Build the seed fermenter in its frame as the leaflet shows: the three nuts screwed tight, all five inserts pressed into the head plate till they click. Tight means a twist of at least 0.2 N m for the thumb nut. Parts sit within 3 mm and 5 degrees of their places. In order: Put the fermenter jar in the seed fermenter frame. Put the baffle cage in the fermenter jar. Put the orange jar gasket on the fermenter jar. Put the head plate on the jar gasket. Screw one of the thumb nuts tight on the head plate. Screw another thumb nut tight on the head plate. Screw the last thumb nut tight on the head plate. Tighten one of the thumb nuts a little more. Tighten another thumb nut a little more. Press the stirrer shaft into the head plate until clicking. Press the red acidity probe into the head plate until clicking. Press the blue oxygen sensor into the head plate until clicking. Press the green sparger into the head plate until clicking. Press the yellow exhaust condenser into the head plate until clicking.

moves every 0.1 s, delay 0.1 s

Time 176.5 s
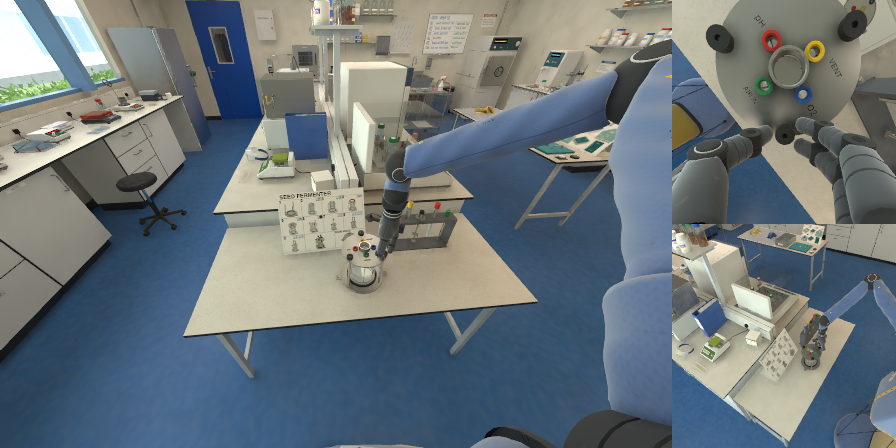C541 R545663394500600500553500585024t500476677i515522678m485523678e627520352

R498499498500515500500t500506500i500494500m500494500
R499499499500529500500t500504499i500497499m500497499
R498499499500543500500t500512496i500491497m500491497
R498499500501550500500t500519491i500486494m500485494
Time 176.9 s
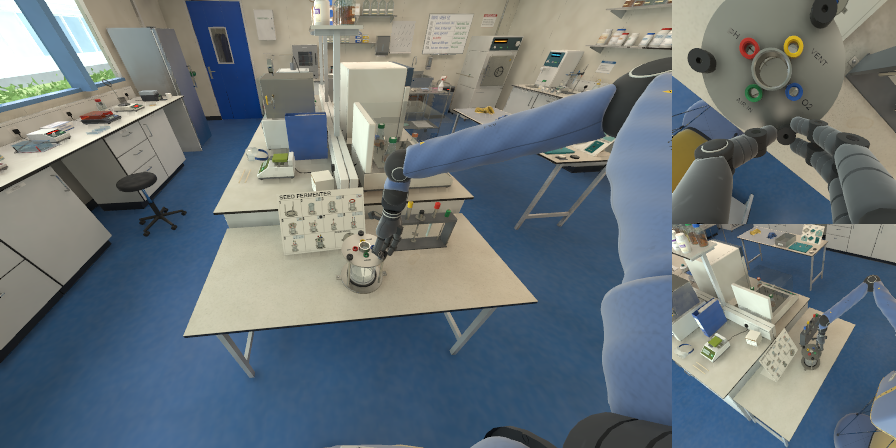C541 R545663394500600499582500557014t500481676i515517678m485518678e630526351

R498498500501550500500e504511500
R499498500500550500500t500516493
R499498500500551500500t500515494i500488496m500488496
R499498500500551500500t500514494i500489496e504512500
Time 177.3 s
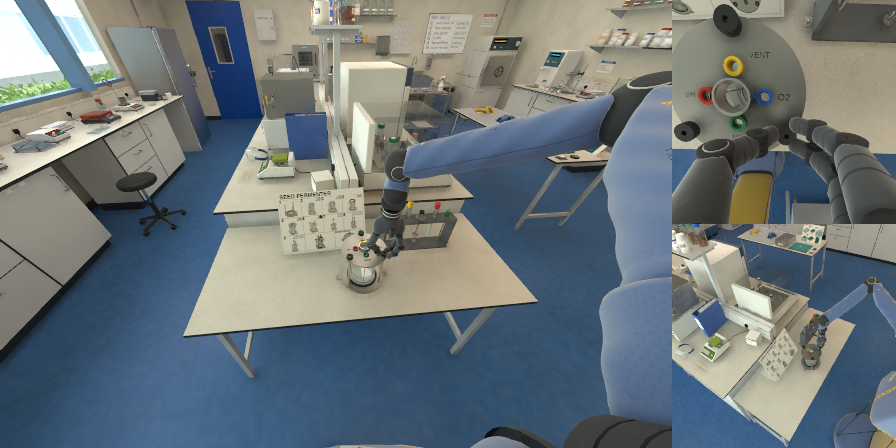C541 R544663394500600500599500488011t500483676i515516677m485517677e632531351

R499498500500551500500m500489496
R499498499500550500500t500513495i500490497
R499498499500549500500m500490496e505511499
R499498499500547500500m500490497e501503500
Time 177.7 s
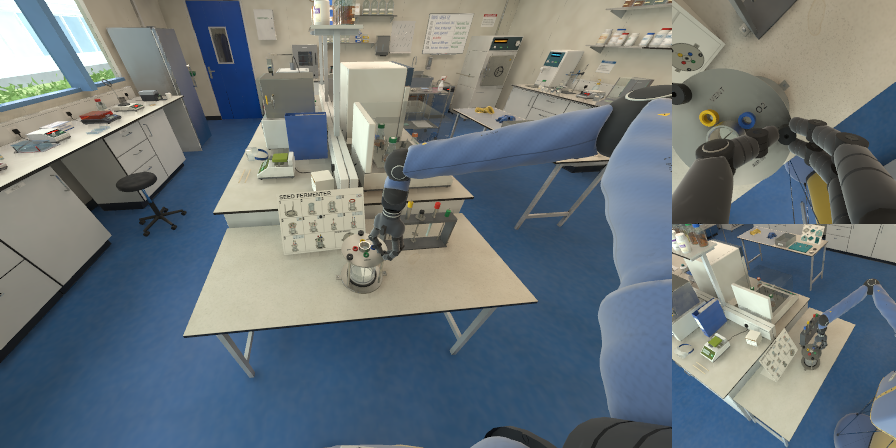C541 R545663395500600499566500425011t500482676i515516678m485517677e633535351

R499498499500548499500t500512496i500491497m500491497e501500500
R499498498500550499500t500511496
R499498498501551500500t500510496i500492497m500492497e503508499
R499498498501551500500t500509496i500493497m500493497
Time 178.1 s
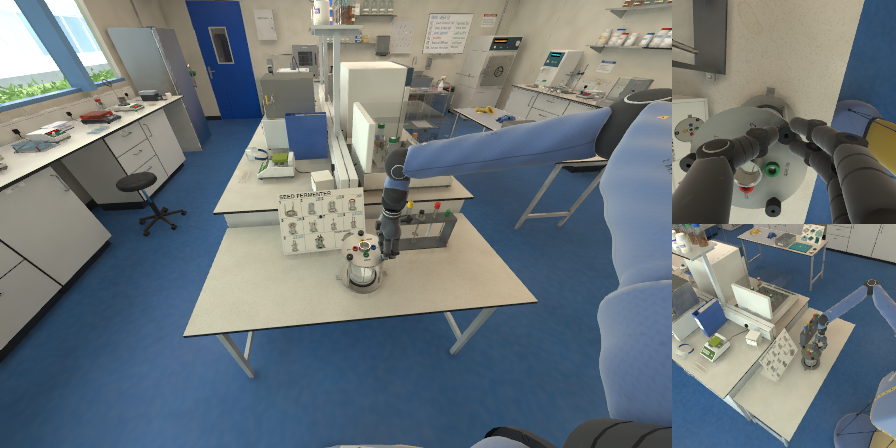C541 R545663395500600500500500400012t500482676i515516678m485517677e634536351

R499498498500550500500t500508497i500494498m500494498
R499498498500550500500t500508497i500495498m500495498e504510499
R498498498500551500500
R498498498500550500500
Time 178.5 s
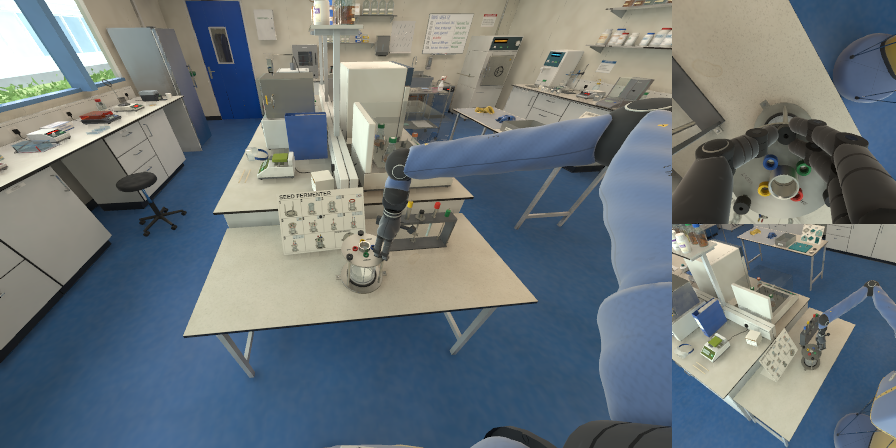C541 R546663395500600500433500426012t500481676i515516678m485517677e635539350

R498498498500549500500t500509496m500494498e504510499
R498498498500548500500
R497498498500549500500t500510496i500494498e503507499
R497498498500549500500
